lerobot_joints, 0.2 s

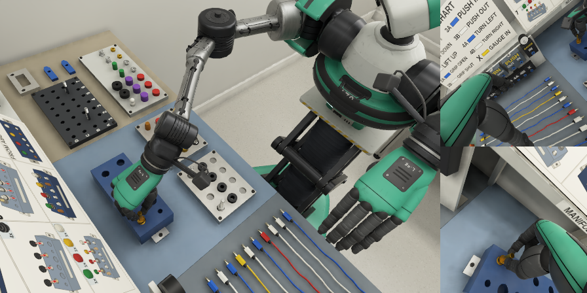R joints 96 24 -88 65 61 -62 47, 705 -103 93, 2 1 -100, 100 0 2, 0, tips 15 35 125, 16 56 126, 7 45 65, -10 42 58, -21 40 53. L joints 104 55 -61 116 76 -100 55, 475 182 296, 0 0 -100, -100 0 0, 96, tips 15 12 123, 21 -106 124, 4 -106 125, -13 -107 122, -28 -104 102. Torso joints 235. Base. Camera 814 157 727, -47 -37 -80, -74 66 13
{"right_j1.pos": 95.7, "right_j2.pos": 23.8, "right_j3.pos": -87.6, "right_j4.pos": 64.6, "right_j5.pos": 60.8, "right_j6.pos": -62.2, "right_j7.pos": 47.2, "right_grip.pos": 0, "right_thumb_x.pos": 15.1, "right_thumb_y.pos": 35.3, "right_thumb_z.pos": 124.7, "right_index_x.pos": 15.9, "right_index_y.pos": 55.8, "right_index_z.pos": 126.3, "right_middle_x.pos": 6.6, "right_middle_y.pos": 44.8, "right_middle_z.pos": 65.0, "right_ring_x.pos": -10.1, "right_ring_y.pos": 41.6, "right_ring_z.pos": 58.3, "right_little_x.pos": -21.2, "right_little_y.pos": 40.3, "right_little_z.pos": 53.4, "left_j1.pos": 103.8, "left_j2.pos": 55.2, "left_j3.pos": -60.9, "left_j4.pos": 116.2, "left_j5.pos": 75.7, "left_j6.pos": -100.1, "left_j7.pos": 55.3, "left_grip.pos": 100, "left_thumb_x.pos": 15.1, "left_thumb_y.pos": 12.0, "left_thumb_z.pos": 123.1, "left_index_x.pos": 21.1, "left_index_y.pos": -105.7, "left_index_z.pos": 124.2, "left_middle_x.pos": 4.0, "left_middle_y.pos": -106.2, "left_middle_z.pos": 125.3, "left_ring_x.pos": -12.5, "left_ring_y.pos": -106.9, "left_ring_z.pos": 121.5, "left_little_x.pos": -28.1, "left_little_y.pos": -104.4, "left_little_z.pos": 102.2, "t1.pos": 235.1, "forward.pos": 0.0, "left.pos": 0.0, "turn_left.pos": 0.0}

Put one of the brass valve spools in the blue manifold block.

{"right_j1.pos": 95.1, "right_j2.pos": 23.8, "right_j3.pos": -87.7, "right_j4.pos": 64.6, "right_j5.pos": 60.4, "right_j6.pos": -61.8, "right_j7.pos": 47.5, "right_grip.pos": 0, "right_thumb_x.pos": 15.9, "right_thumb_y.pos": 42.4, "right_thumb_z.pos": 122.7, "right_index_x.pos": 17.0, "right_index_y.pos": 47.6, "right_index_z.pos": 123.8, "right_middle_x.pos": 6.6, "right_middle_y.pos": 44.8, "right_middle_z.pos": 64.9, "right_ring_x.pos": -10.4, "right_ring_y.pos": 41.8, "right_ring_z.pos": 57.8, "right_little_x.pos": -20.5, "right_little_y.pos": 40.0, "right_little_z.pos": 54.0, "left_j1.pos": 103.8, "left_j2.pos": 55.3, "left_j3.pos": -60.9, "left_j4.pos": 116.2, "left_j5.pos": 75.7, "left_j6.pos": -100.0, "left_j7.pos": 55.3, "left_grip.pos": 100, "left_thumb_x.pos": 15.0, "left_thumb_y.pos": 12.0, "left_thumb_z.pos": 123.1, "left_index_x.pos": 21.1, "left_index_y.pos": -105.6, "left_index_z.pos": 124.2, "left_middle_x.pos": 4.0, "left_middle_y.pos": -106.2, "left_middle_z.pos": 125.3, "left_ring_x.pos": -12.6, "left_ring_y.pos": -106.9, "left_ring_z.pos": 121.5, "left_little_x.pos": -28.1, "left_little_y.pos": -104.4, "left_little_z.pos": 102.2, "t1.pos": 235.2, "forward.pos": -0.1, "left.pos": 0.0, "turn_left.pos": 0.0}
